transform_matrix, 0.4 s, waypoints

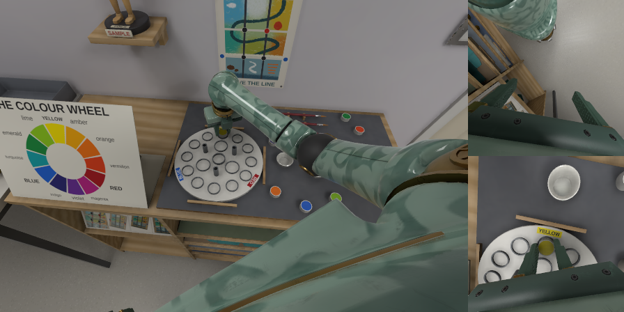R 559 -252 867, 18 -2 -98, -19 -98 -1, 30. L 223 275 706, 10 -2 -99, -16 99 -4, 110. Base. Head -30 55. Camera 108 -36 1427, 49 -29 -82, -50 -87 0
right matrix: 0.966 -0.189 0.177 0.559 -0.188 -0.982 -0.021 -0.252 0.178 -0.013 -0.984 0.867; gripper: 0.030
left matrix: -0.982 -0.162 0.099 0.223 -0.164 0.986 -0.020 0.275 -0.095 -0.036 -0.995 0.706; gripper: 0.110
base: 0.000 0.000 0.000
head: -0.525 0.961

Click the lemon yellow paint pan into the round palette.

right matrix: 0.966 -0.190 0.175 0.560 -0.190 -0.982 -0.020 -0.252 0.176 -0.014 -0.984 0.869; gripper: 0.042
left matrix: -0.982 -0.162 0.100 0.223 -0.164 0.986 -0.020 0.275 -0.095 -0.036 -0.995 0.706
head: -0.509 0.961
